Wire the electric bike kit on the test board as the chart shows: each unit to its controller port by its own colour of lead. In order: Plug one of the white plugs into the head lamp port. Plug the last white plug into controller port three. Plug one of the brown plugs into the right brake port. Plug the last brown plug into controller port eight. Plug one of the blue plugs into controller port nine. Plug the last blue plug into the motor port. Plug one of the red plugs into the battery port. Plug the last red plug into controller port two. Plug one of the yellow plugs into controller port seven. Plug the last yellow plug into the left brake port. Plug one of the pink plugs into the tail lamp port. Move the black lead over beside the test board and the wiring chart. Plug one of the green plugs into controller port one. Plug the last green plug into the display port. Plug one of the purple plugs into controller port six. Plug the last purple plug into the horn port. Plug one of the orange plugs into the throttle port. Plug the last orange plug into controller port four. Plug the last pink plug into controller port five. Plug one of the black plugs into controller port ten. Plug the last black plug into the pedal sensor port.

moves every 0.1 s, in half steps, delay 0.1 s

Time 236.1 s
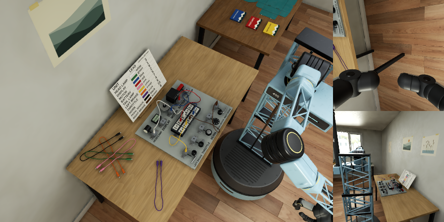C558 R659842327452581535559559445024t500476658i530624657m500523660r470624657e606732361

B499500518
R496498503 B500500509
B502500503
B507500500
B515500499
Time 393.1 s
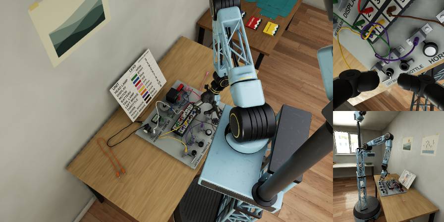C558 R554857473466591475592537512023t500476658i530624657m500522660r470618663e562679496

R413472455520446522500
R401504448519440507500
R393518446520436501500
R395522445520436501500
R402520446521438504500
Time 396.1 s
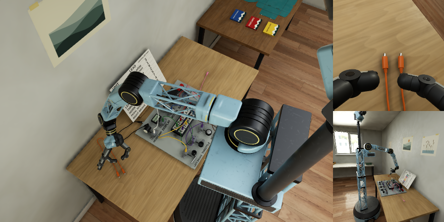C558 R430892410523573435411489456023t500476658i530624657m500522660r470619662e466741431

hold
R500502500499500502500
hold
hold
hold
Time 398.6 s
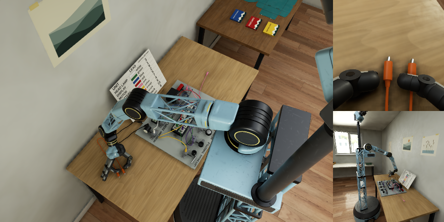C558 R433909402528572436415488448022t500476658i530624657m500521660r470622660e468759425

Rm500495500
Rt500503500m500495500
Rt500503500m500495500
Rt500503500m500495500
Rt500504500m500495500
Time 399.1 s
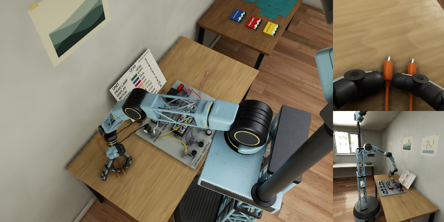C558 R433909402528572436415488448009t500482658i530624657m500514660r470621661e468759425

Rt500504500m500495500
Rt500500499m500499499
Rt500505496i500497503m500490494r500502498
Rt500511493i500493506m500482488r500499501
R500498500t500515490m500476483r500495504
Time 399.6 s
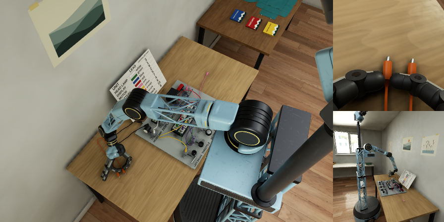C558 R433909402528572436415488448005t500483658i530623658m500512660r470620661e468759425

R500484500i500492506r500493506
R500464500t500517490i500492506m500475483r500491506
R500442500i500492506r500493505
R502430501i500492505r500496503
R500436500i500492505
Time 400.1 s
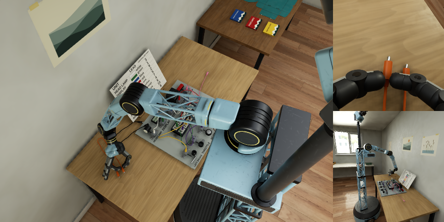C558 R433900402528572436415487449005t500483659i530611668m500511660r470607671e466750427

R500452500t500516489i500492505r500502499
R500474500i500492505
hold
hold
R500500500498500499500
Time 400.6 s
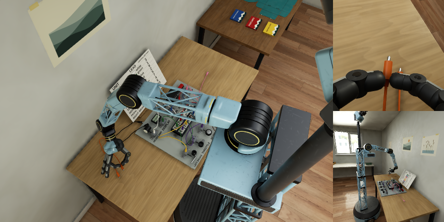C558 R433891402528572436415488448005t500483659i530600674m500511660r470608670e464739428

hold
hold
R510482503505496503500
R521462507511492506500
R530440511516488508500e484394483
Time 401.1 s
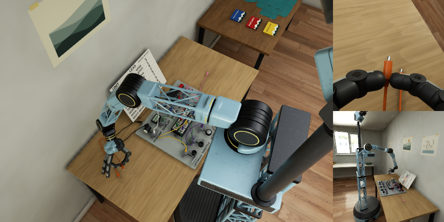C558 R434889403529573438416488447005t500483659i530599675m500511660r470608670e464737428

R537432515518484509500
R539424516519482510500
R542420515520482513500
R544416516522482514500e505370464
R549416519522480514500e511372461
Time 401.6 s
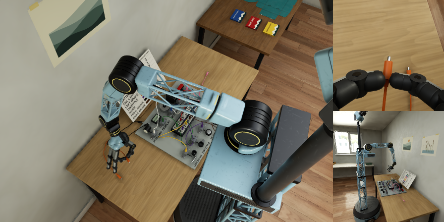C558 R445870407527585456426489434005t500483659i530599675m500511660r470608670e462706424

R552416518521480516500e519376463
R559420522522478518500e529380470
R581436531525476522500
R603454540525472525500
R613476548523472525500
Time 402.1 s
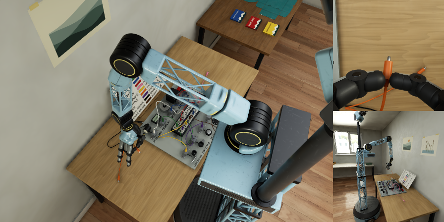C558 R462851414516596479442493419005t500483659i530599675m500511660r470608670e469673418

R613492552521474525500
R607498558519476524500e553488593
R598498563517478524500e554502596
R586500570514478525500e555510594
R572500578512480524500e559516594
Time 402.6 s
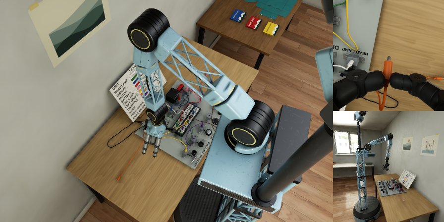C558 R490849429496600498464497407005t500483659i530599675m500511660r470608670e484664440

R563500587512480524500e563518591
R558500587510482523500e570520591
R554502582507482522500e581520592
R556506574507482522500e593526598
R565516561508482524500e598548601
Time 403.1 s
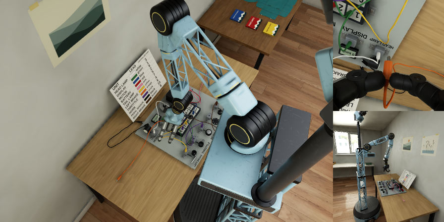C558 R505849451474597504482500402004t500483659i530599675m500511660r470608670e503669464

R573524545506480528500
R581534527506478528500
R589546502505476530500
R595556482504476531500e625628590
R597560474501476532500e637634579
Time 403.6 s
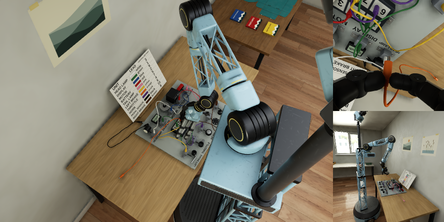C558 R526858458451587501502503400004t500483659i530599675m500511660r470608670e530687490

R600562473501474532500
R590572475500476530500
R575586478499480524500
R550590486498486517500
R522584493e536590501
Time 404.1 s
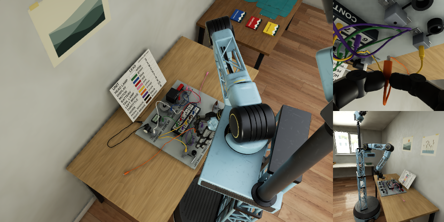C558 R548876451431571489521506402004t500483659i530599675m500511660r470608670e561722503

R499564497
R487538500
R484518501
hold
hold
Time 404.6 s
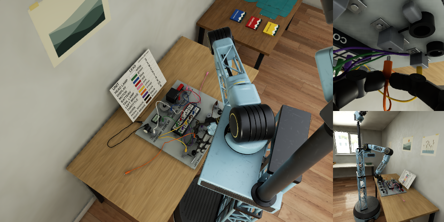C558 R546888450430570488523506403004t500483659i530599675m500511660r470608670e565737503

Rt500517489m500474483r500499500
hold
R503506499498500508500r500498501
R507518499494498520500t500518488m500474482r500495503
R504520502492498523500r500494503
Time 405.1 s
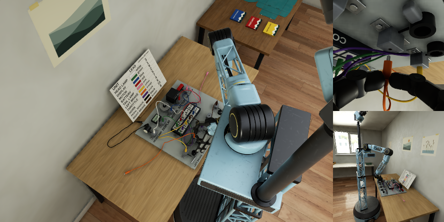C558 R547889450427567487522506403004t500483659i530599675m500511661r470607671e566738503

R489512508
R482504509r500496502
R487500504r500496502
R503498499
R515496492
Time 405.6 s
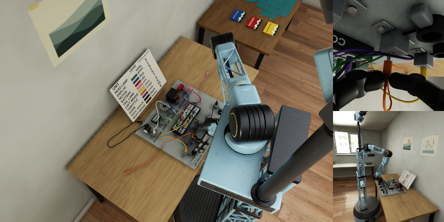C558 R545891451422561485523505403004t500483660i530599675m500511661r470599675e570745502

R516496490r500497501
hold
hold
hold
hold
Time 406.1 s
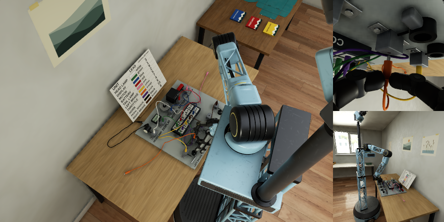C558 R547891450422561485523505403004t500483660i530599675m500511661r470595676e571745502

hold
R498498499504500493500
R495498497505500487500
R493500496506502485500
R494504499505502487500
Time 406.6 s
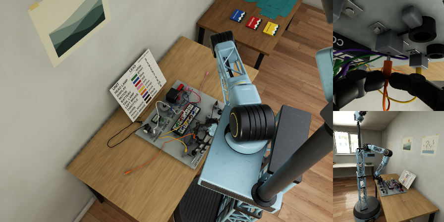C558 R546891450426566487523506403004t500483660i530599675m500511661r470595676e568743502

R498508499
R500510500
R504508500
R508506502
R506510501
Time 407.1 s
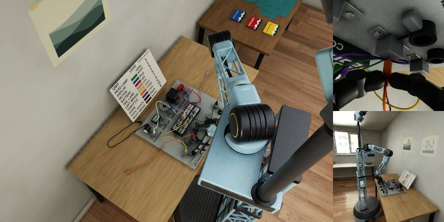C558 R546892450429569488523507403004t500483660i530599675m500511661r470595676e566742502

R504516500
R502522501
R500524500
hold
hold
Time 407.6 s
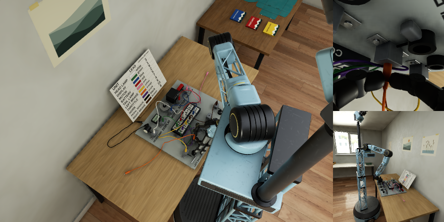C558 R547895450428569488523507403004t500483660i530599675m500511660r470595676e566745502

hold
hold
Rt500513491i500506496m500482488r500507496
Rt500502496i500517489m500498496r500519489
Rt500494499i500518488m500510499r500522487
Rt500492500i500516489m500513501r500517489
